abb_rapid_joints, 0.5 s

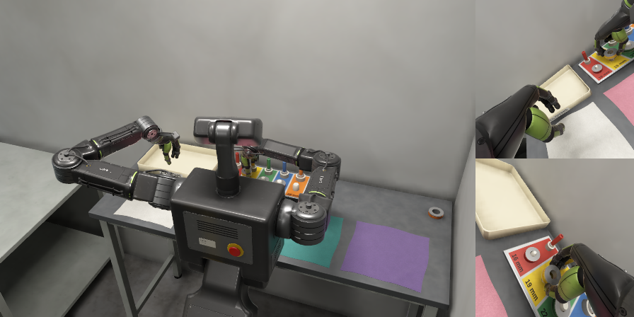R joints 83 1 -90 79 -127 66 -123, 521 145 57, 0 0 -100, 88 47 0, 34, tips 16 21 124, 24 71 126, 6 70 125, -10 43 56, -22 42 51. L joints 47 104 -40 128 83 -58 33, 378 396 161, 0 0 -100, -100 1 0, 29, tips 15 -25 125, 24 -68 125, 6 -69 126, -10 -40 66, -21 -39 60. Torso joints 390. Base. Camera -885 -416 1172, 76 32 -57, 36 -93 -5
T_ROB_R: MoveAbsJ [83.5,0.7,-89.9,78.9,-126.6,65.9,-123.1], vmax, fine, tool0;
T_ROB_R: g_MoveTo 34.1;
T_ROB_R: Set_thumb [15.6,21.4,124.2];
T_ROB_R: Set_index [23.9,70.8,125.6];
T_ROB_R: Set_middle [6.3,70.2,124.7];
T_ROB_R: Set_ring [-10.3,43.1,55.6];
T_ROB_R: Set_little [-22.1,42.1,50.7];
T_ROB_L: MoveAbsJ [46.7,103.9,-40.1,127.6,82.8,-57.7,33.2], vmax, fine, tool0;
T_ROB_L: g_MoveTo 28.8;
T_ROB_L: Set_thumb [15.3,-24.7,124.8];
T_ROB_L: Set_index [24.0,-68.3,125.2];
T_ROB_L: Set_middle [6.4,-68.7,125.6];
T_ROB_L: Set_ring [-9.7,-40.0,65.8];
T_ROB_L: Set_little [-21.3,-38.7,59.9];
Set_torso [389.7];
Set_base [0.0,0.0,0.0];

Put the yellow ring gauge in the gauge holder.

T_ROB_R: MoveAbsJ [83.1,1.1,-90.2,79.2,-127.0,65.6,-122.9], vmax, fine, tool0;
T_ROB_R: g_MoveTo 19.5;
T_ROB_R: Set_thumb [17.9,42.6,119.1];
T_ROB_R: Set_index [22.0,59.4,123.1];
T_ROB_R: Set_middle [6.1,61.3,121.7];
T_ROB_R: Set_ring [-10.5,43.4,55.5];
T_ROB_R: Set_little [-21.5,41.6,51.1];
T_ROB_L: g_MoveTo 28.9;
T_ROB_L: Set_thumb [15.4,-24.7,124.8];
T_ROB_L: Set_index [24.0,-68.1,125.2];
T_ROB_L: Set_ring [-9.7,-40.1,65.9];
T_ROB_L: Set_little [-21.1,-38.7,59.9];
Set_base [-0.1,-0.1,0.0];
